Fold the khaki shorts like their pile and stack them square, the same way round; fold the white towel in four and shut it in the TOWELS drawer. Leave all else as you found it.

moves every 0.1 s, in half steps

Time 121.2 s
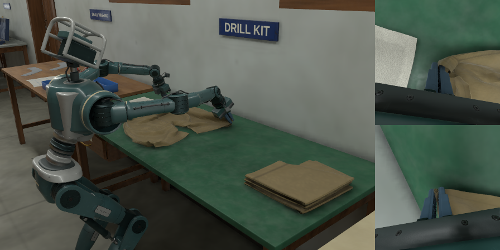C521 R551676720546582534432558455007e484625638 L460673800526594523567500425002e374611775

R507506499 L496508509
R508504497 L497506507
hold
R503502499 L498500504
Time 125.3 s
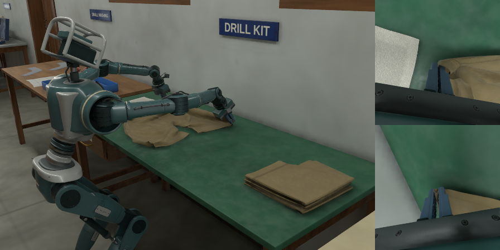C521 R552677719546581535433558454007e484626638 L459674801526594523567500425002e373611775

R500502500 L502504501
R500504500 L502508501
R500508500498500499500 L502512501
R502510501 L504514502
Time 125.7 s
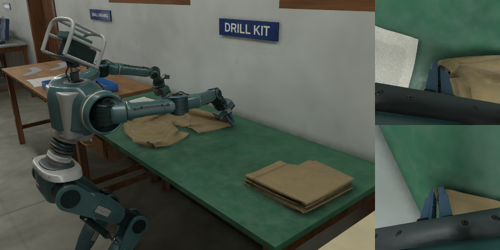C521 R552678720547581535433558454007e484626638 L460676801525594523567500425002e374612775

R501510503497500501500 L504516502
R501510503 L504516500
R500508500499500502500 L504516500
R500508500499500502526 L504516500500500500522
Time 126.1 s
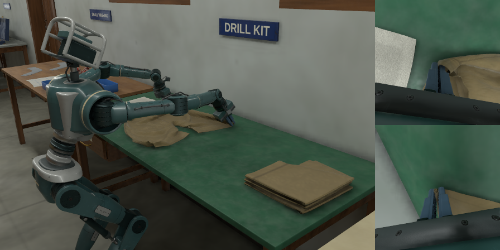C521 R552680720546582534432557453009e483627640 L461680801525594523567500426003e375614775

R502508501 L504512500
R499508502 L504508502
L502506501
hold
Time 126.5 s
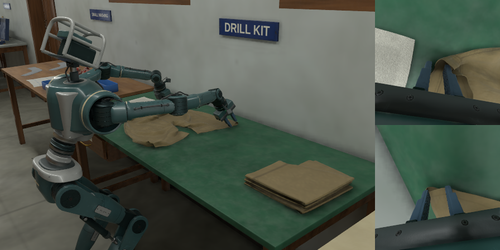C521 R552679720546582534432557454031e483627641 L461681801526594523567500426024e376615774

hold
hold
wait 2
R497500497497500503504 L501482498500500500503
R495480491497500503507 L499460497500500500509
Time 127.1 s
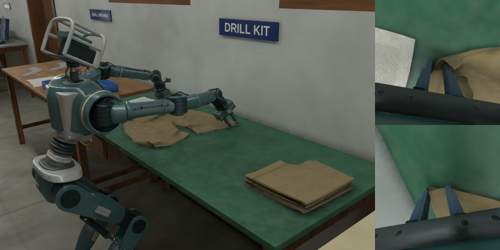C521 R552679720545583534432556454033e483627641 L461680801525594523567500426026e376615774

R496450490497500503500 L495436496
R493430486497498503500 L492426492e488460497
R474446478495488502500 L492446488499502502500
R459476468492478503500e514472436 L492478483499502502503
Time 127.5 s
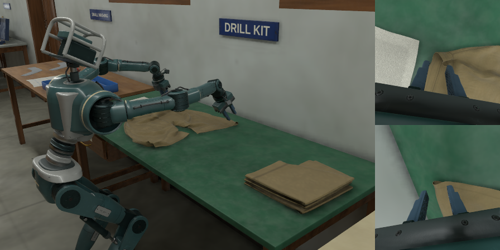C521 R550668717544584533432554451038e485620635 L460667800526594523567500425033e373608774

R454492461490472502500 L491494481
R449492461488472502503 L488496482498500504500
R449492461488472502500 L488496482497502503500
R449492461490472502500 L491494481497502501500
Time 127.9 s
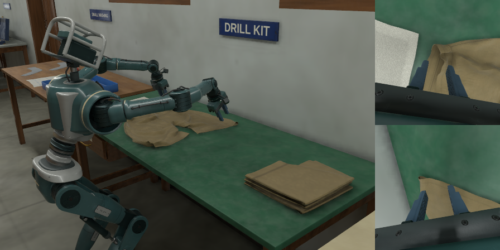C521 R540665709536587534443550435041e487616621 L458666796524595522566501425036e371607775

R449492461490472502500 L491494481499502502500
R449492461488472502500 L491494481498502504504
R451494462488472502500 L491496481
R451492462490472502503 L491496481497500503500
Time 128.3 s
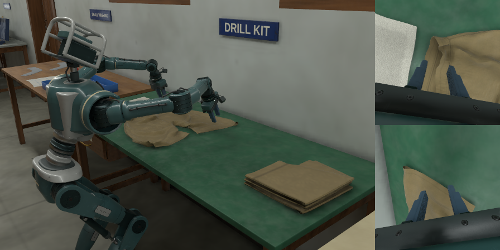C521 R529664700529590534458543420041e487615610 L456664792523595520565500424040e370605775

R449490461490472502500 L491494481
R449492461488474502504 L491494481499502502500
R449492461488474502500 L489494480499502502500
R451492462490472502500e493490466 L489494480497502503504
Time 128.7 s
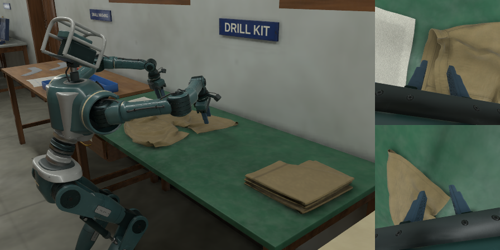C521 R518662692521592532475536410046e486614601 L454663787522596519564500423040e368604775

R452492460490472502500 L491494481
R450492459488472502500 L491496481499502502500
R450492459488472502500 L491496481499502502500
R452490460490472502503 L491494481498502504500
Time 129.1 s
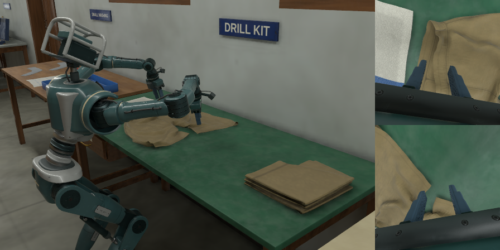C521 R507660683514595528495529404046e484613593 L452662783520596517563500422044e367603776

R452490460490474502500 L491494481e496490498
R450492459488474502500 L489494480497502503504e496488498
R450492459488472502500 L489496480
R452490460488472502500 L491496481
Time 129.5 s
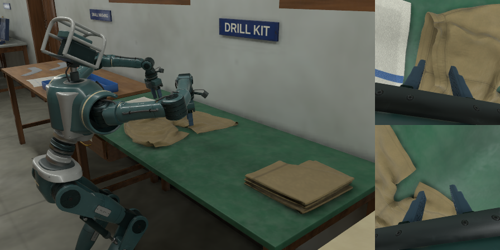C521 R495658673508597522518520404049e482612586 L449661778519597515562500422048e366601775

R452492460490472502500 L491494481499500502500
R452492460490472502503 L491494481498502504500
R452490460489472500500 L491494481
R452490460489474500500 L491494481497502503504
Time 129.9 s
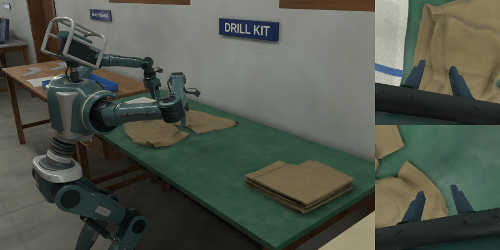C521 R486656665504599516535514407052e480613581 L448660775517597514562501421048e365600775

R452490460488474502500e489492480 L489494480
R452492460488472502500 L489496480498502504503
R453490458490472502500 L491496481
R453490458490472502503 L491494481499500502500
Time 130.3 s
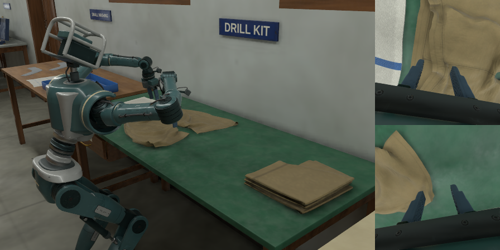C521 R474654655501600508556506417052e477612576 L445658770515598512561501420053e364600775

R453490458488474502500 L491494481497500501500
R454492461488474502500 L490494483497502503500
R461494468490478502500 L491496485
R473494477493484501500 L494498489
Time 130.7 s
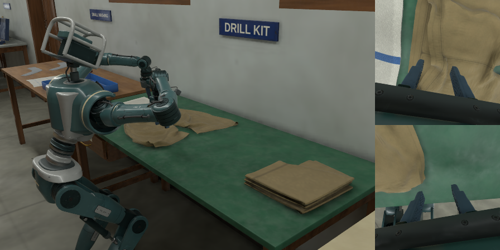C521 R464652646499600500570501429055e476612573 L443657766514598511560500420053e363599775

R486496487 L498498495
hold
hold
hold
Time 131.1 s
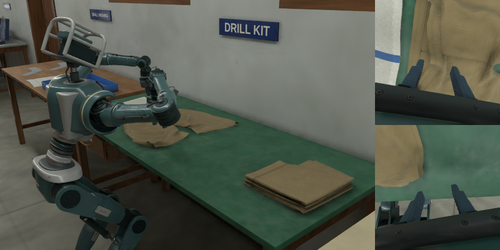C521 R462652645499600499573500431055e475612573 L443657765514598511560500420053e363599775

L499514497499500502504
L498528495497500503509e506506501
L497544492495500507500e511510500
L496552490495500507506
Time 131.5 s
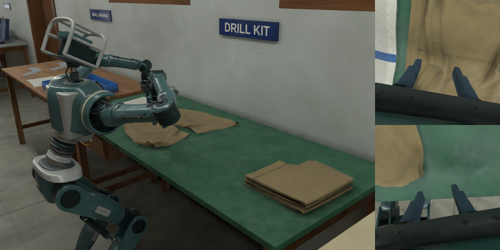C521 R462652645499600499573500431055e476612573 L442664764511599508560500420066e365600775

L497558488495500507500
L498558490495502507500
L499560493496500505500
L499558497
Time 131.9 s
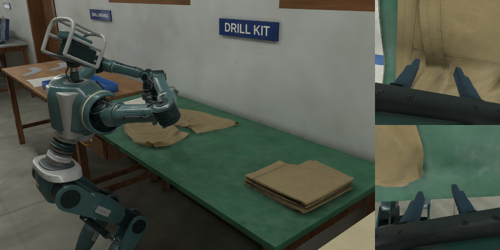C521 R462652645499600499573500431055e476612573 L442677762507600505560500420068e368606776

L500546500
L500532500e504508500
L500516500
L500504500
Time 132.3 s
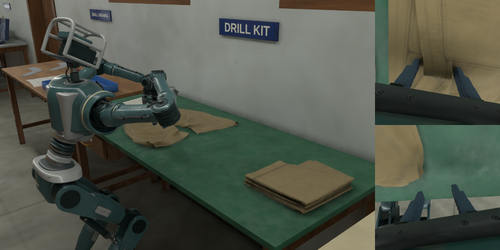C521 R462652645499600499573500431055e476612573 L442683762507600505560500420068e369609776

hold
hold
L500500500500500500490
hold
hold
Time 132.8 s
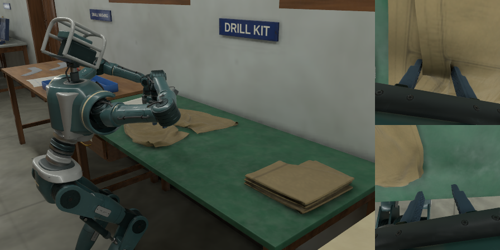C521 R462652645499600499573500431055e475612573 L442683762507600505560500420058e369609776

hold
L500500500500500500490
hold
hold
hold
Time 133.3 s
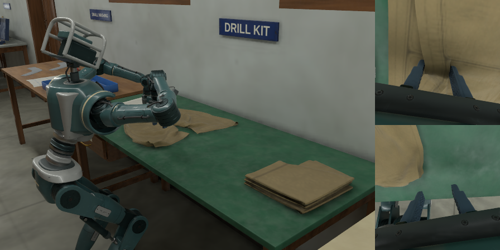C521 R462652645499600499573500431055e476612573 L442683762507600505560500420048e369609776

L500500500500500500490
hold
hold
hold
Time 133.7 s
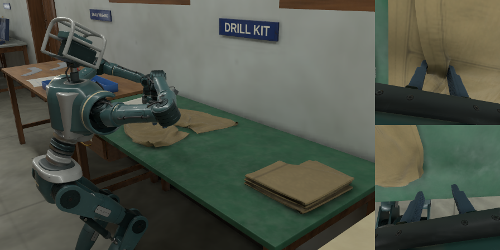C521 R462652645499600499573500431055e475612573 L442683762507600505560500420038e369609776

L500500500500500500490
hold
hold
hold
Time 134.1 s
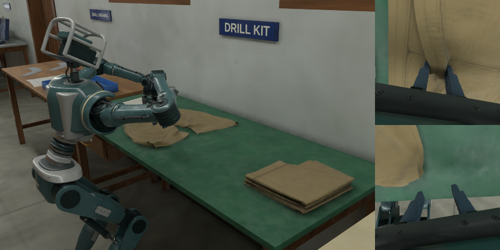C521 R462652645499600499573500431055e476612573 L442683762507600505560500420028e369609776

L500500500500500500490
hold
hold
hold
L500500500500500500491
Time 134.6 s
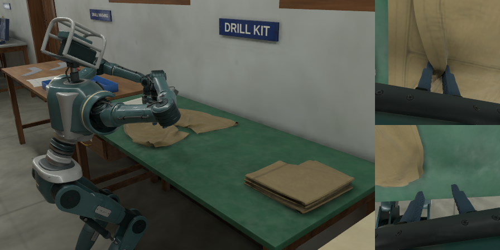C521 R462652645499600499573500431055e476612573 L442683762507600505560500420019e369609776

hold
hold
hold
L499500502500500500495
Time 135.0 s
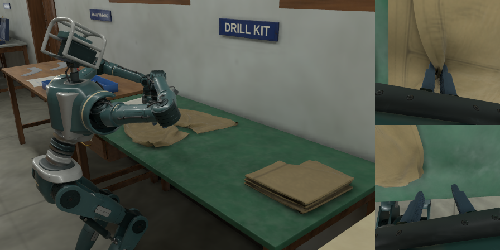C521 R462652645499600499573500431055e476612573 L442683762507600505560500420010e369609776

L499500502500500500495
L500500500
hold
hold
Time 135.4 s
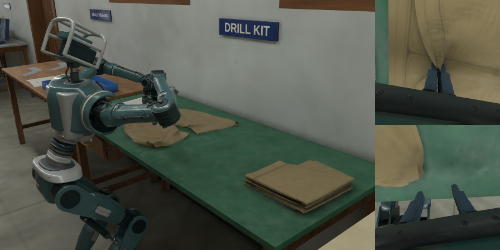C521 R462652645499600499573500431055e476612573 L442683762507600505560500420004e369609776

L500500500500500500490
hold
hold
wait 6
L497494501
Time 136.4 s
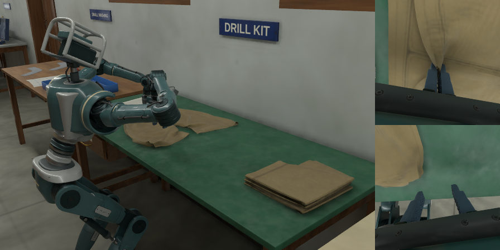C521 R462652645499600499573500431055e476612573 L442683762507600505560500420004e369609776

L496488505
L494482508
L493482510502502501500
L489488515
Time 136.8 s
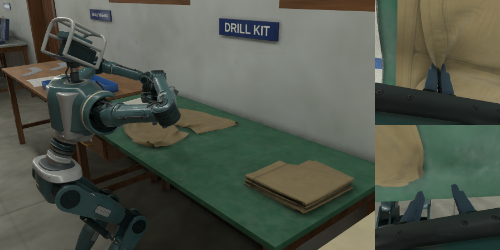C521 R462652645499600499573500431055e475612573 L440679764507600505559500419004e367608777

L486498518500500500500
L482504521
L482504521
L484504522
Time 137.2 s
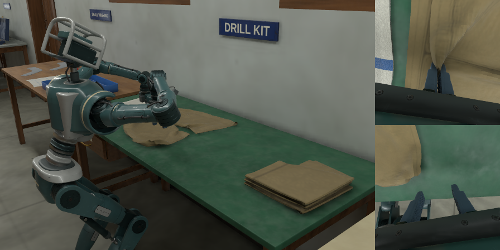C521 R462652645499600499573500431055e476612573 L437679768507600505560500420004e363608778

L485504520
L487504516
L490502513
L495500507
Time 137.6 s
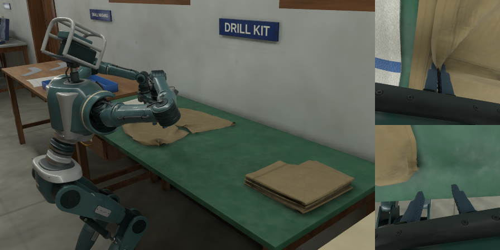C521 R462652645499600499573500431055e476612573 L434680771507600505559500420004e359609779

hold
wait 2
L500502500
hold
L499504502
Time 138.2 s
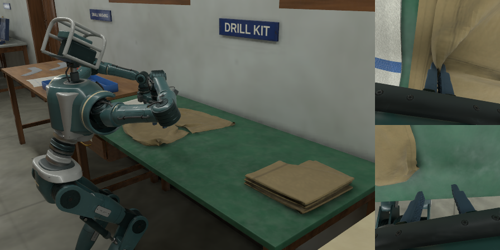C521 R462652645499600499573500431055e476612573 L434680771507600505560500420004e359609779

L499506502
L499508502
L500506500500498500536
L499504502
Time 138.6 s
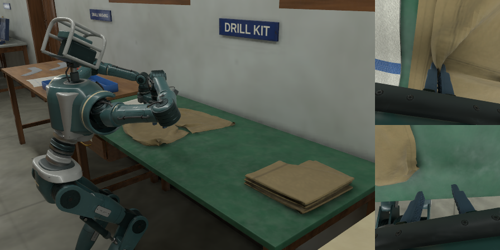C521 R462652645499600499573500431055e476612573 L434682771507600505560500420004e359610779

L498504504500500500540
L496502505500500500540
L497500503500500500538e498492499
hold
